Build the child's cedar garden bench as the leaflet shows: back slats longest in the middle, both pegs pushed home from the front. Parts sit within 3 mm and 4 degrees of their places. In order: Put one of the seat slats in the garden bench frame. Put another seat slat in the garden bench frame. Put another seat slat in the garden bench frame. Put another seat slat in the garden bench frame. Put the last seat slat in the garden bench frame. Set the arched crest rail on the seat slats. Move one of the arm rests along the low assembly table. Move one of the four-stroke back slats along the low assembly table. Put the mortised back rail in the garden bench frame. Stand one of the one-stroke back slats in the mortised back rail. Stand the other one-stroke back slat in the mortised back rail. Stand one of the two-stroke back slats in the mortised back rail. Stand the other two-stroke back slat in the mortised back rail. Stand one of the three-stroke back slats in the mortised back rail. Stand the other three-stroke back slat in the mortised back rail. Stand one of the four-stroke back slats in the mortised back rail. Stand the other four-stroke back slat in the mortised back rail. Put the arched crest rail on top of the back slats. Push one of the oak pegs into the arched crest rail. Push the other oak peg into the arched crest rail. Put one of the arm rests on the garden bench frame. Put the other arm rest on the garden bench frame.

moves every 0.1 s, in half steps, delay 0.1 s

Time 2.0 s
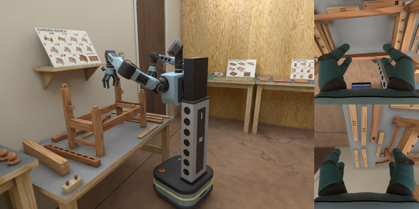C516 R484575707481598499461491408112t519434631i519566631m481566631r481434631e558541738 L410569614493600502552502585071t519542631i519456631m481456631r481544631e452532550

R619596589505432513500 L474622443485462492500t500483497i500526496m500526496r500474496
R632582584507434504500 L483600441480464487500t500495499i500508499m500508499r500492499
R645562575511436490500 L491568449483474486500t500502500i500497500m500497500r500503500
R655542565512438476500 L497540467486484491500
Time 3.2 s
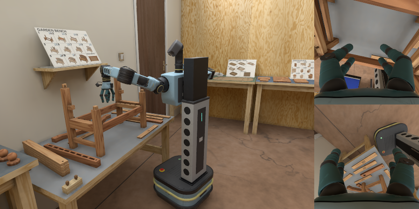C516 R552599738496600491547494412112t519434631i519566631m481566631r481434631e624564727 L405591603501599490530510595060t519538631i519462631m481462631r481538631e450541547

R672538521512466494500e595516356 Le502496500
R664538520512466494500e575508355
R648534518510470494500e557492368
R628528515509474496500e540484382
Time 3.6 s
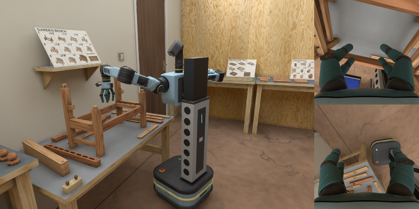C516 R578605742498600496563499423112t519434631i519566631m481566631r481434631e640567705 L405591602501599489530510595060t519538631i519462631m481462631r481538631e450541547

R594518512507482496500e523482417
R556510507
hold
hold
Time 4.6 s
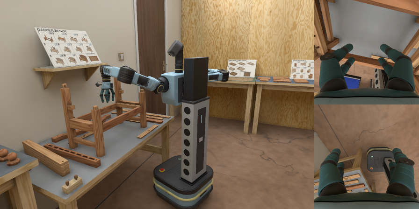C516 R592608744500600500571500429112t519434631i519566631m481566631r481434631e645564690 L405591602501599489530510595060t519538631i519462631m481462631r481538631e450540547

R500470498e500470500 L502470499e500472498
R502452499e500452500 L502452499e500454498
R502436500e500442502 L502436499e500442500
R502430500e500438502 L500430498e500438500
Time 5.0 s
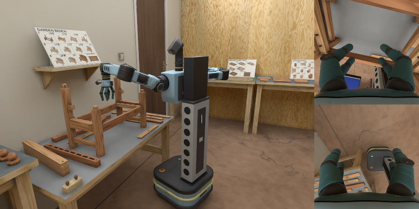C516 R592603744500600500571500429112t519434631i519566631m481566631r481434631e645561690 L405586602501599490530510595060t519538631i519462631m481462631r481538631e450537547

R500430500e500438502 L500430500e500436500
R500432498e500436502 L500430500e500436500
R500436498e500436500 L500436500e500436500
R500436498e500436500 L502436499e500436500
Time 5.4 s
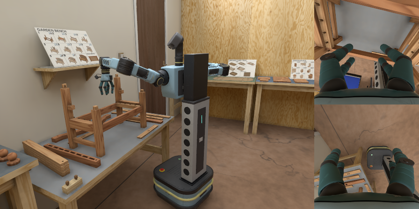C516 R592592744500600500571500429112t519434631i519566631m481566631r481434631e645551690 L405576602501599490530510595060t519538631i519462631m481462631r481538631e450527547

R500438498e500436500 L502438499e500436500
R502438500e500436500 L502436499e500436500
R502436500e500436500 L500434500e500436500
R502438500e500438500 L500438500e500438500
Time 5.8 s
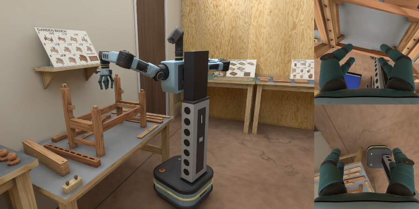C516 R592583744500600500571500429112t519434631i519566631m481566631r481434631e645542690 L405566602501599489530510595060t519538631i519462631m481462631r481538631e450518547

R500448498e500440498 L500448500e500442500
R500464498e500452498 L500464498e500454498
hold
hold
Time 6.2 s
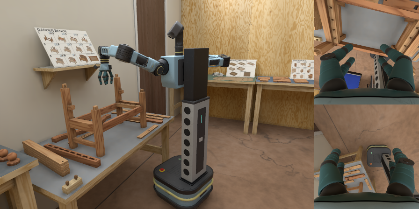C516 R592575744500600500571500429112t519434631i519566631m481566631r481434631e645532690 L405558602501599489530510595060t519538631i519462631m481462631r481538631e450509547

hold
L502498500
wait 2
B499501499
B496505497
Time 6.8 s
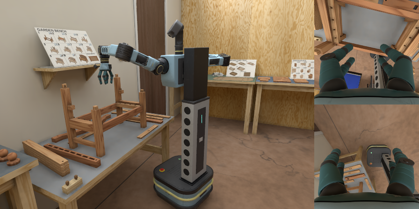C516 R592575744500600500571500429112t519434631i519566631m481566631r481434631e645531689 L405558602501599489530510595060t519538631i519462631m481462631r481538631e450507547

B492510494
B487517490
B482523486
B477529482
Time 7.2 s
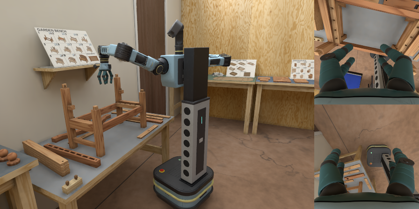C516 R593575741500600500570500428112t519434631i519566631m481566631r481434631e645531683 L405558601501599489531510594060t519538631i519462631m481462631r481538631e448507544

B473534479
B469540476
B465545473
B462549470
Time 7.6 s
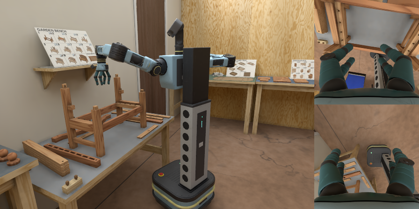C516 R598575722500600500566500425112t519434631i519566631m481566631r481434631e646531660 L402558593500599489536510593060t519538631i519462631m481462631r481538631e441507532

B460552468
B458555466
B456557465
B455559464
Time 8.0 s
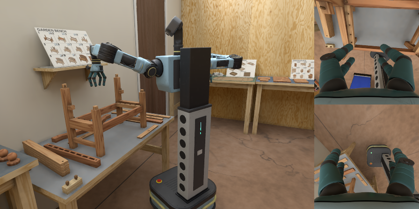C516 R603575687500600500558500419112t519434631i519566631m481566631r481434631e646531625 L395558578499599489545510589060t519538631i519462631m481462631r481538631e430507516

B454561464
B454561463
B454561463
B455560464
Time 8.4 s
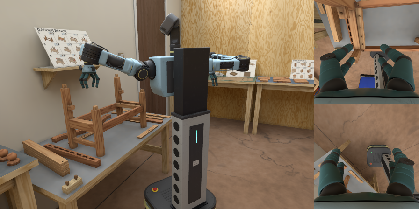C516 R604575651500600500550500413112t519434631i519566631m481566631r481434631e640531584 L387558564498599490554510583060t519538631i519462631m481462631r481538631e415507498

B456558465
B457555466
B459552468
B462549470
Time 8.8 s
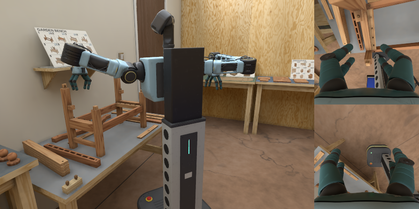C516 R602574615500600500540500409112t519434631i519566631m481566631r481434631e632531545 L377558551497599490562510578060t519538631i519462631m481462631r481538631e398507483

B466545473
B469541475
B473535478
B477530481
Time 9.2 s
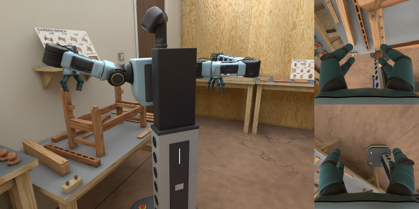C516 R598574587500600500533500406112t519434631i519566631m481566631r481434631e622531516 L368558541496599490568510572060t519538631i519462631m481462631r481538631e384507472

B481524486
B485518489
B490512493
hold
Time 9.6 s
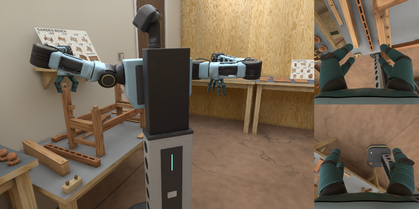C516 R594574571500600500529500404112t519434631i519566631m481566631r481434631e615531499 L363558536496599490572509569060t519538631i519462631m481462631r481538631e376507466

hold
hold
hold
hold
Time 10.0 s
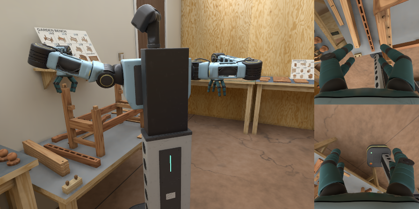C516 R594575570500600500528500404112t519434631i519566631m481566631r481434631e614531497 L362558535496599490572510569060t519538631i519462631m481462631r481538631e375507465

hold
L490520491
L480540489500498498500
L469562485499496498500
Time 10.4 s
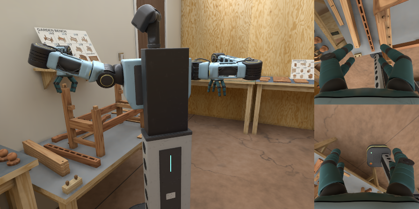C516 R594575570500600500528500404112t519434631i519566631m481566631r481434631e614531497 L362558535496599490572510569060t519538631i519462631m481462631r481538631e375507465

L461578481499494498500
L451600474499494498500
L440620468499492498500
L431638461499492496500
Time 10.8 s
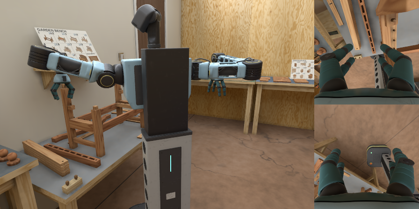C516 R594575570500600500528500404112t519434631i519566631m481566631r481434631e614531497 L357569533498599489570509571060t519538631i519462631m481462631r481538631e374509464

L426650458501490496500
L425656454501490496500
L423658449502490499500
L428656438506488501500
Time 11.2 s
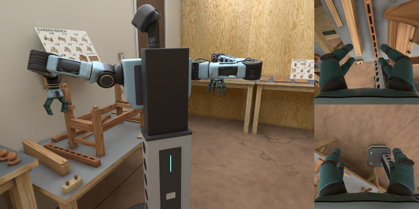C516 R594575570500600500528500404112t519434631i519566631m481566631r481434631e614531497 L346591527502599489567507574060t519538631i519462631m481462631r481538631e372515465

L434648429510488502500
L449634420515488506500
L463616420517490508500
L478598435515492508500
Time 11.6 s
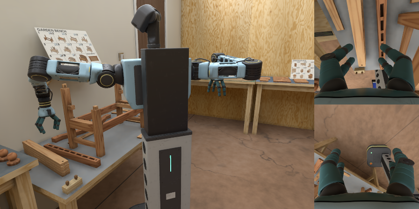C516 R594575570500600500528500404112t519434631i519566631m481566631r481434631e614531497 L335615518504600493562503578060t519538631i519462631m481462631r481538631e370521467

L488580456511496507500
L495554476
hold
L499512496
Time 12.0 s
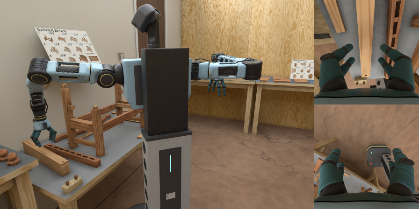C516 R594575570500600500528500404112t519434631i519566631m481566631r481434631e614531497 L332629510501600500560500580060t519538631i519462631m481462631r481538631e370523467

hold
hold
hold
L502524500
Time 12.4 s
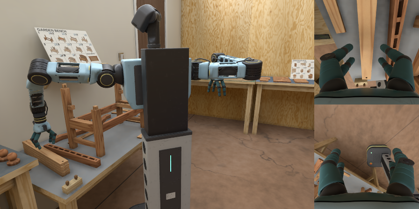C516 R594575570500600500528500404112t519434631i519566631m481566631r481434631e614531497 L332630509500600500560500580060t519538631i519462631m481462631r481538631e370524467

L502546500500498500500
L502562500
L500560500
L502554499500500502500
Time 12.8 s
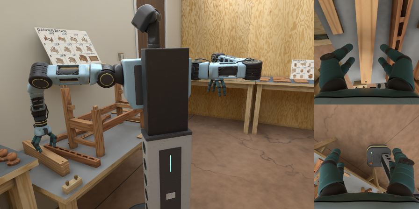C516 R594575570500600500528500404112t519434631i519566631m481566631r481434631e614531497 L332637509501600500559500581060t519538631i519462631m481462631r481538631e369528468

L502544499
L502530499
hold
hold
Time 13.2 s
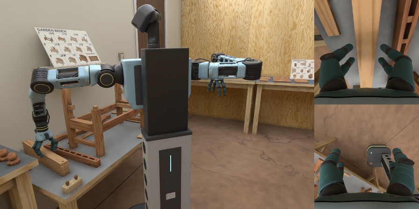C516 R594575570500600500528500404112t519434631i519566631m481566631r481434631e614531497 L332644509500600500559500581060t519538631i519462631m481462631r481538631e369534469

hold
hold
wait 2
Lt500488500i500512500m500512500r500488500
hold
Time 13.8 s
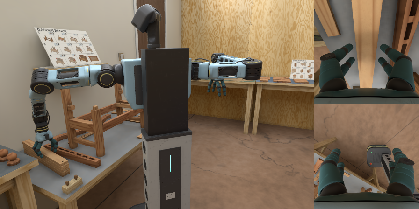C516 R594575570500600500528500404112t519434631i519566631m481566631r481434631e614531497 L332644509500600500559500581059t519537631i519462631m481462631r481538631e369535470

Lt500488500i500512500m500512500r500488500
Lt500498499i500504499m500504499r500496499
Lt500488497i500518495m500518495r500483495
Lt500478492i500533487m500533487r500469487
Lt500473490i500539482m500539482r500462482
hold
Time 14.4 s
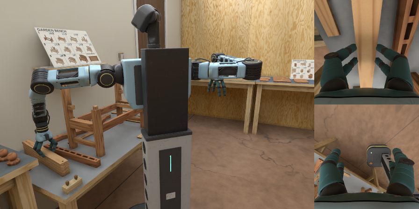C516 R594575570500600500528500404112t519434631i519566631m481566631r481434631e614531497 L332644509500600500559500581039t519527630i519472631m481472631r481527631e369535470

L502486500t500475490i500539482m500539482
L502462500
L500432502500502500500
L494406507498506500500
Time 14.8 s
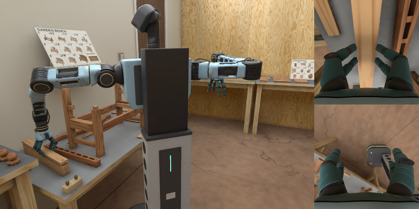C516 R594575570500600500528500404112t519434631i519566631m481566631r481434631e614531497 L332641509500600500559500581038t519526630i519472631m481472631r481526630e369533469

L488382518493514496500
L481360530487524495500
L474344543483534494500
L467336552479540493500
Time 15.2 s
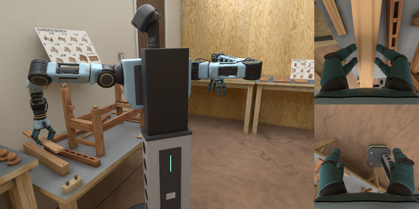C516 R594575570500600500528500404112t519434631i519566631m481566631r481434631e614531497 L331624512501600496565503576038t519526630i519472631m481472631r481526630e370525467

L468332548479544491500
L474328541480546489500
L489326522484544490500
L504324499490540489500
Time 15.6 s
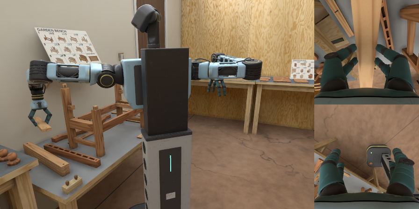C516 R594575570500600500528500404112t519434631i519566631m481566631r481434631e614531497 L326598520503599485581506558038t519526630i519472631m481472631r481526630e369524469

L522324474496536491500e515450473
L538328453500532490500e529422453
L547340439504528491500e541416440
L553356430506522491500
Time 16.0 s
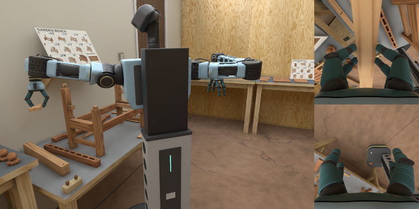C516 R594575570500600500528500404112t519434631i519566631m481566631r481434631e614531497 L328575518504598482590504543038t519526630i519472631m481472631r481526630e371519466

L553376432508518492500e554426437
L547398439508512492500e556432445
L536426451506508491500e546448461
L523456470
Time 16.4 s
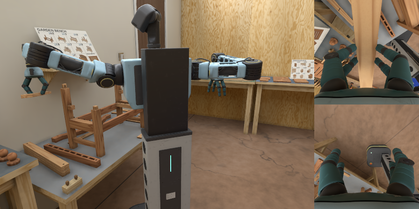C516 R594575570500600500528500404112t519434631i519566631m481566631r481434631e614531497 L336555508506599485595500533038t519526630i519472631m481472631r481526630e379506456

L511478486503502497500
hold
L500498498
hold
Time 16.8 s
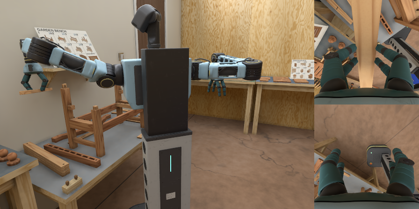C516 R594575570500600500528500404112t519434631i519566631m481566631r481434631e614531497 L338550504508599487595497531038t519526630i519472631m481472631r481526630e382502453

hold
R502496499 L502494499
R502482500e500482500 L502480500e500482500
R500464500e500464500 L502462500e500464500
R500446500e500448500 L500444500e500448502
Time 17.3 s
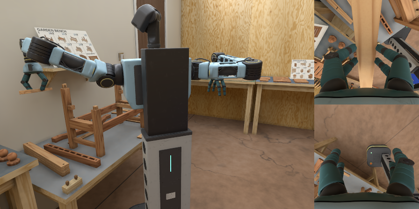C516 R594573570500600500528500404112t519434631i519566631m481566631r481434631e614531497 L338548504508599487595497531038t519526630i519472631m481472631r481526630e383502453

R500438498e500444500 L500436498e500444502
R502440499e500444500 L500438498e500446500
R502454499e500448500 L502452499e499448498
hold
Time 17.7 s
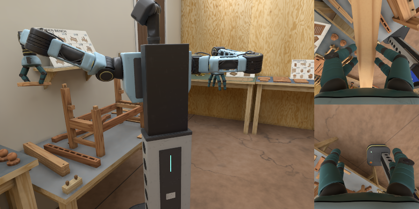C516 R594564570500600500528500404112t519434631i519566631m481566631r481434631e614523497 L338539504508599487595497531038t519526630i519472631m481472631r481526630e383494453

hold
hold
hold
hold
B501500500
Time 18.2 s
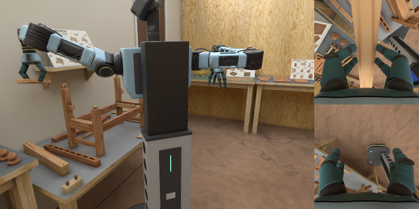C516 R594562570500600500528500404112t519434631i519566631m481566631r481434631e614518497 L338537504508599487595497531038t519526630i519472631m481472631r481526630e382490453

B504499499
B506498498
Lt500476491i500539481m500539481r500464484
hold
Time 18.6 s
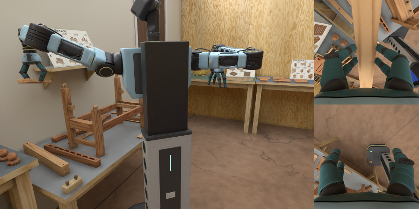C516 R594562571500600500528500404112t519434631i519566631m481566631r481434631e614518498 L338537506508599487595496530038t519526630i519472631m481472631r481526630e382490454

hold
hold
hold
hold
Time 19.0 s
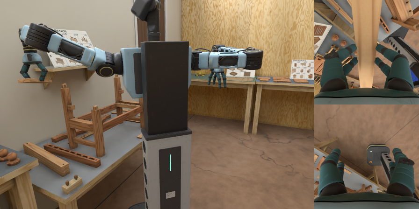C516 R594562571500600500528500404112t519434631i519566631m481566631r481434631e614518498 L338537506508599487595497530038t519526630i519472631m481472631r481526630e382490455

hold
hold
hold
hold
L520502513506504499500
